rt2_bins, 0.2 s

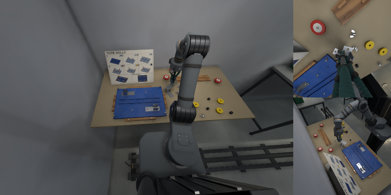R 597 -100 115, 0 -1 -100, 6 -100 1, 9. Base. Camera 11 164 734, 56 -4 -83, -6 -100 0

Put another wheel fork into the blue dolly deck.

0 126 161 128 128 128 98 255 128 128 128
